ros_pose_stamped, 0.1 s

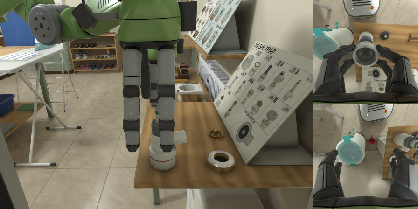R 364 -187 265, 0 0 -100, 14 99 0, 126, tips 18 -74 147, 18 74 147, -18 74 147, -18 -74 147. L 395 34 197, -2 -1 -100, 9 100 -1, 43, tips 19 29 145, 18 -30 146, -18 -28 145, -18 27 145. Base. Camera 348 -464 394, 6 91 -40, 100 -8 -3
right_pose: {position: {x: 0.3637, y: -0.1870, z: 0.2651}, orientation: {x: -0.068, y: -0.998, z: 0.001, w: 0.000}}
right_gripper: {position: 0.1261}
right_thumb: {thumb_x: 0.0184, thumb_y: -0.0738, thumb_z: 0.1467}
right_index: {index_x: 0.0184, index_y: 0.0737, index_z: 0.1467}
right_middle: {middle_x: -0.0184, middle_y: 0.0737, middle_z: 0.1467}
right_ring: {ring_x: -0.0184, ring_y: -0.0736, ring_z: 0.1467}
left_pose: {position: {x: 0.3953, y: 0.0344, z: 0.1974}, orientation: {x: -0.044, y: -0.999, z: 0.003, w: 0.008}}
left_gripper: {position: 0.0434}
left_thumb: {thumb_x: 0.0189, thumb_y: 0.0294, thumb_z: 0.1453}
left_index: {index_x: 0.0184, index_y: -0.0300, index_z: 0.1456}
left_middle: {middle_x: -0.0184, middle_y: -0.0279, middle_z: 0.1451}
left_ring: {ring_x: -0.0184, ring_y: 0.0272, ring_z: 0.1450}
base: {forward: 0.0000, left: 0.0000, turn_left: 0.000}

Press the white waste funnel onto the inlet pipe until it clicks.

right_pose: {position: {x: 0.3638, y: -0.1870, z: 0.2650}, orientation: {x: -0.068, y: -0.998, z: 0.000, w: 0.000}}
left_pose: {position: {x: 0.3935, y: 0.0350, z: 0.1894}, orientation: {x: -0.044, y: -0.999, z: 0.004, w: 0.008}}
left_gripper: {position: 0.0283}
left_thumb: {thumb_x: 0.0187, thumb_y: -0.0017, thumb_z: 0.1324}
left_index: {index_x: 0.0194, index_y: 0.0150, index_z: 0.1237}
left_middle: {middle_x: -0.0174, middle_y: 0.0132, middle_z: 0.1261}
left_ring: {ring_x: -0.0174, ring_y: -0.0138, ring_z: 0.1260}
base: {forward: 0.0001, left: -0.0001, turn_left: 0.000}
